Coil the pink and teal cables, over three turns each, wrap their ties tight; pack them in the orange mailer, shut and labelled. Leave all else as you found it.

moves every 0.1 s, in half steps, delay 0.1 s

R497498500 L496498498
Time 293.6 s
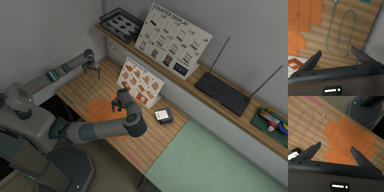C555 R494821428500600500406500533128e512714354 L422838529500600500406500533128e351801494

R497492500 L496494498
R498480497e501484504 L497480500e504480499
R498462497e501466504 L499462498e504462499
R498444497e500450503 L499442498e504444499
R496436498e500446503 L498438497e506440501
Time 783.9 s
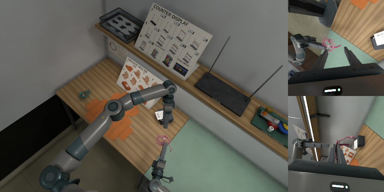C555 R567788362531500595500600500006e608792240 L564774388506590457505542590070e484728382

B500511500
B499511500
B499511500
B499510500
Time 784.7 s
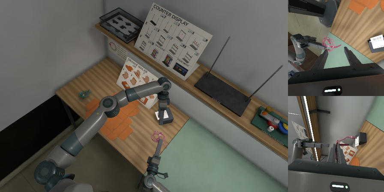C555 R560788367531500595500600500006e601792245 L557774393506590457505542590070e476728387

B500507500
B499506500
B499506500
B499505500
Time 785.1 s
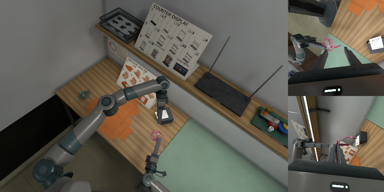C555 R557789369531500595500600500006e599792247 L555774395506590457505542590070e474728389

B500504500
B500503500
B500503500
hold
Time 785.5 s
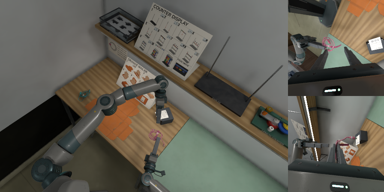C555 R556789370531500595500600500006e597792248 L553774396506590457505542590070e472728390

hold
hold
B500501500
B500503500
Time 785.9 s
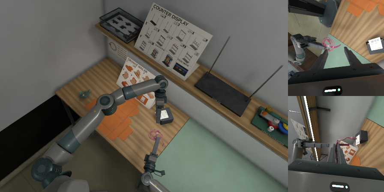C555 R556789370531500595500600500006e597792248 L553774396506590457505542590070e472728390

B500504500
B500505500
B499506500
B499507500
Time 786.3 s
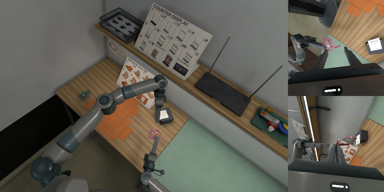C555 R554789371531500595500600500006e596792249 L552774397506590457505542590070e471728391

B499507500
B500508500
B500509500
B500509500
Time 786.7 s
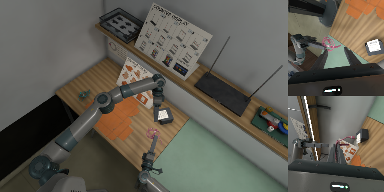C555 R552788373531500595500600500006e593792251 L549774399506590457505542590070e468728393

B499509501
B499510501
B499511500
B499511500
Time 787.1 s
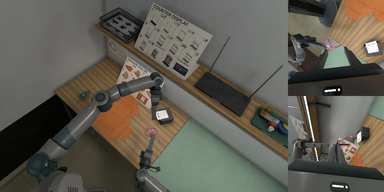C555 R548789375531500595500600500006e590792254 L546774402506590457505542590070e465728395

B499511500
B499511500
B500511500
B500511500
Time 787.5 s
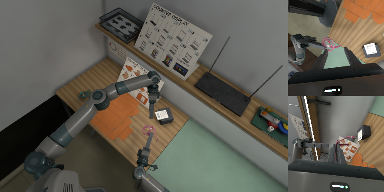C555 R544789378531500595500600500006e586792256 L542774404506590457505542590070e461728398

B499511500
B499511500
B499510500
B499510500
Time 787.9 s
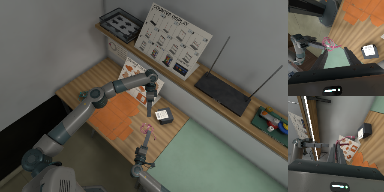C555 R541789381531500595500600500006e582792259 L538774407506590457505542590070e457728401

B499509500
B500509500
B500508500
B499507501
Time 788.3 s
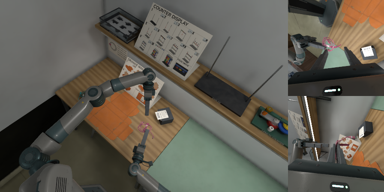C555 R538788383531500595500600500006e579792261 L535774409506590457505542590070e454728403

B499506501
B500506500
B500505499
B500504500
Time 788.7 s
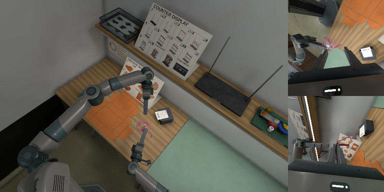C555 R535788385531500595500600500006e577792263 L533774411506590457505542590070e452728405

hold
B500502500
hold
hold
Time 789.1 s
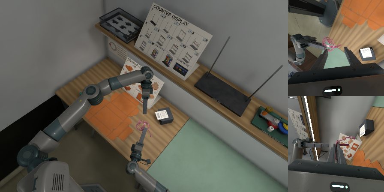C555 R535789385531500595500600500006e576792264 L532774412506590457505542590070e451728405

B500501500
B500502500
B500503500
B499504500
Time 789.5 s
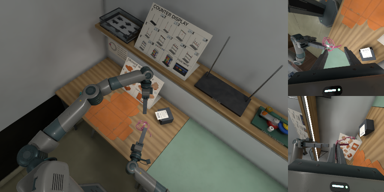C555 R534789386531500595500600500006e575792264 L532774412506590457505542590070e451728406

B499505500
B499506500
B500507500
B500508500
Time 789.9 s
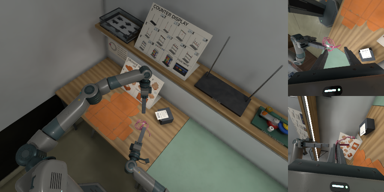C555 R532788387531500595500600500006e574792265 L529774413506590457505542590070e449728407

B500508500
B499509501
B499509501
R496496498 B499510500
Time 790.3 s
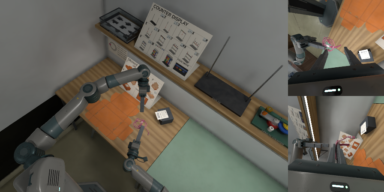C555 R529789389530500595500600500006e571792267 L527774416506590457505542590070e446728409

B499510500
B499511500
B500511500
B500511500
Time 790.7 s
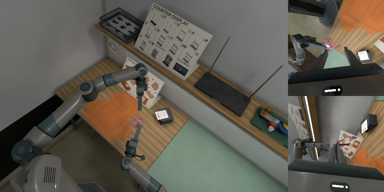C555 R526788392530500595500600500006e568792270 L523774418506590457505542590070e442728411

B499511500
B499511500
B499511500
B499511500
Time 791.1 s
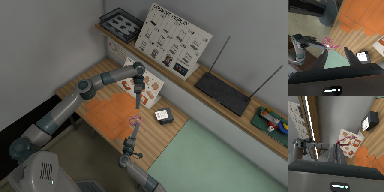C555 R522788394530500595500600500006e564792273 L519774421506590457505542590070e439728414

B499511500
B500510500
B500510500
B499509500
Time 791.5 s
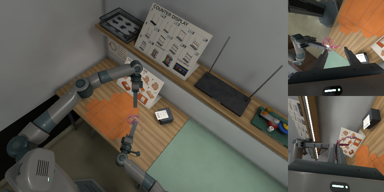C555 R518788397530500595500600500006e560792275 L515774424506590457505542590070e435728417

B499509500
B499508501
B500507500
B500506500
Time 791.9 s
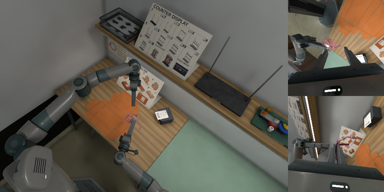C555 R515788399530500595500600500006e557792278 L512774426506590457505542590070e432728419

B500506500
B499505500
B499504500
hold
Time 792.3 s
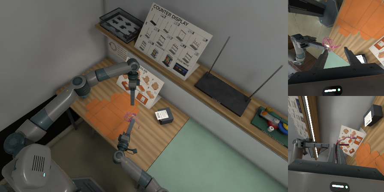C555 R514789401530500595500600500006e555792279 L511774427506590457505543590070e430728420

B500502500
hold
B500508500
B499520501
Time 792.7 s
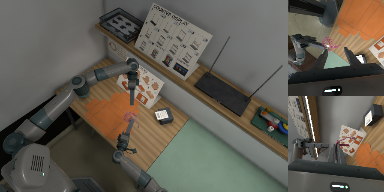C555 R513788401530500595500600500006e554792279 L510774427506590457505542590070e429728421

B498531500
B497533500
B498523501
hold
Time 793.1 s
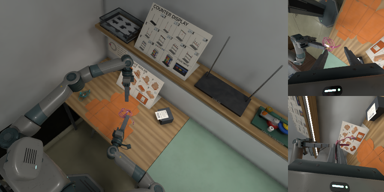C555 R502788409530500595501600500006e546792286 L499774435506590457505543590070e420728427

hold
hold
hold
hold
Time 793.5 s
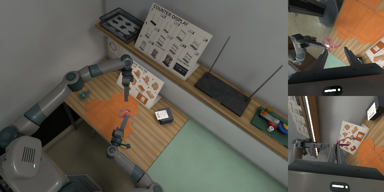C555 R504789408531500595500600500006e544792287 L501774434506590458505542591070e419728428

hold
hold
hold
hold
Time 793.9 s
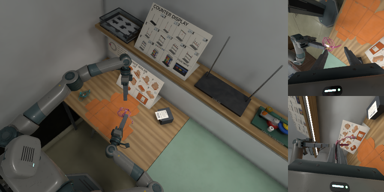C555 R502788409530500595500600500006e544792288 L499774436507590457505543590070e418728428

hold
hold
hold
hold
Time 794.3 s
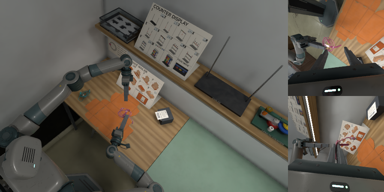C555 R503788408530500595500600500006e544792287 L500774435506590457505542590070e419728428

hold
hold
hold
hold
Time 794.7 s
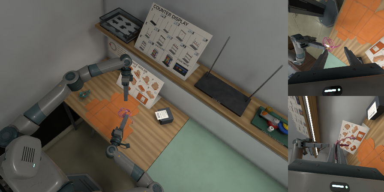C555 R502788409530500595500600500006e544792287 L500774435506590457505542590070e419728428

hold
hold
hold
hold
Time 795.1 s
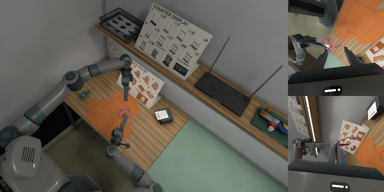C555 R502788409530500595500600500006e544792287 L499774435506590457505542590070e419728428

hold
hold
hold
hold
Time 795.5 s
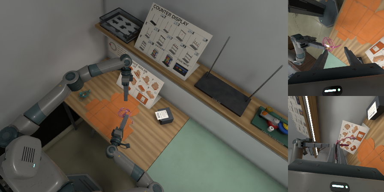C555 R502788409530500595500600500006e544792287 L500774435506590457505542590070e419728428

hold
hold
L495522486492512496500
L496544475485524494500
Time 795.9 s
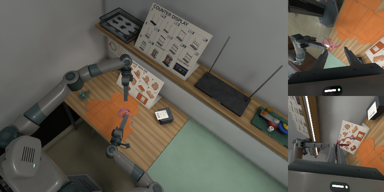C555 R502788409530500595500600500006e544792287 L500774435506590457505542590070e419728428

L496564465480532490500
L496566462480532490500
L495564458485524494500
L494560454
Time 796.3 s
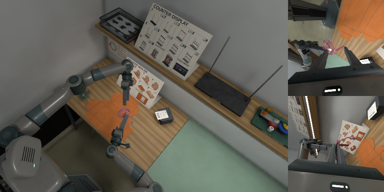C555 R503789409530500595500600500006e544792287 L499784430502585447523552583070e421736428

L494552457
L495544464
L495538471e486520508
L498536474e492520503
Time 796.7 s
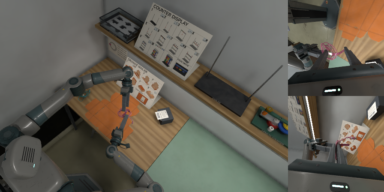C555 R502788409530500595500600500006e544792287 L499794423500584445526553581070e419744430

L497534477e492522503
L499536476e497524502
L498532478e499522498
L497534480
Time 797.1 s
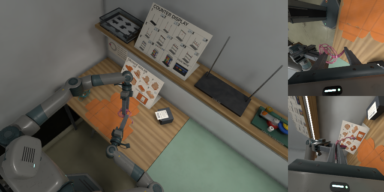C555 R502788409530500595500600500006e544792287 L499800419501584445526553581070e417747432

L499532483
L501532484
L499530486
L497526487
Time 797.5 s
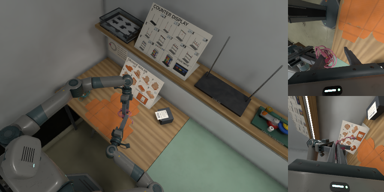C555 R502788409530500595500600500006e544792287 L500806416500583445526553581070e416751432

L497516490
hold
hold
hold
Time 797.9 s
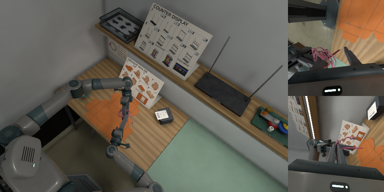C555 R502788409530500595500600500006e544792287 L500809415501583445526553581070e416753432

hold
hold
hold
hold
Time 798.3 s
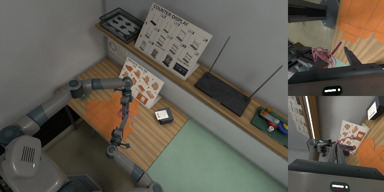C555 R502788409530500595500600500006e544792287 L500809415501583445526553581070e416753432

hold
hold
hold
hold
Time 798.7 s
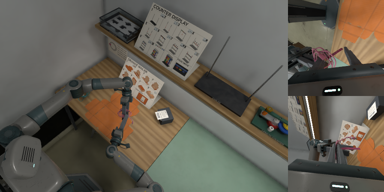C555 R502788409530500595500600500006e544792287 L500809415501583445526553581070e416753432

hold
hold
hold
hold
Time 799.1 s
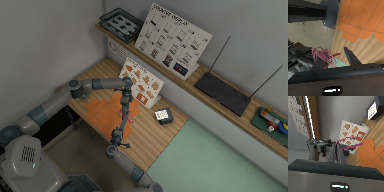C555 R502788409530500595500600500006e544792287 L500809415501583445526553581070e416753432

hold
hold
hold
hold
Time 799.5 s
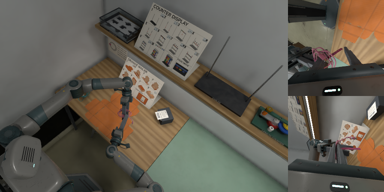C555 R502788409530500595500600500006e544792287 L500809415501583445526553581070e416753432

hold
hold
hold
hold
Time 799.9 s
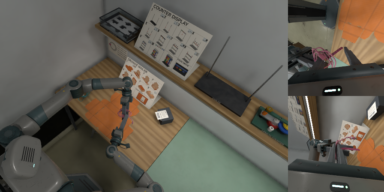C555 R502788409530500595500600500006e544792287 L500809415501583445526553581070e416753432

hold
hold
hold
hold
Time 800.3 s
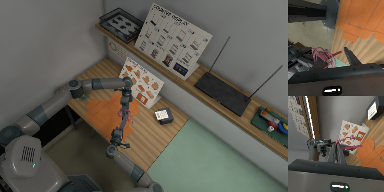C555 R502788409530500595500600500006e544792287 L500809415501583445526553581070e416753432

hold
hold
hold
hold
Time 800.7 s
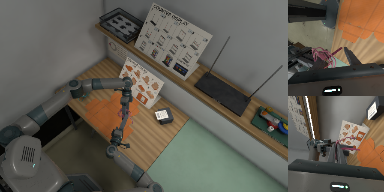C555 R502788409530500595500600500006e544792287 L500809415501583445526553581070e416753432

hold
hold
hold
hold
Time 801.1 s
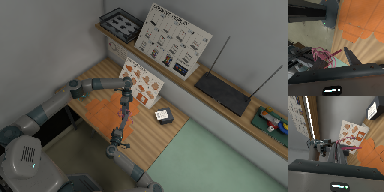C555 R502788409530500595500600500006e544792287 L500809415501583445526553581070e416753432

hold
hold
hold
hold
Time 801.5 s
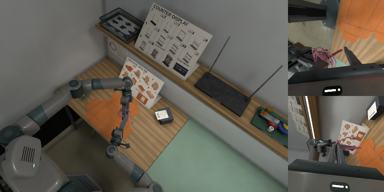C555 R502788409530500595500600500006e544792287 L500809415501583445526553581070e416753432

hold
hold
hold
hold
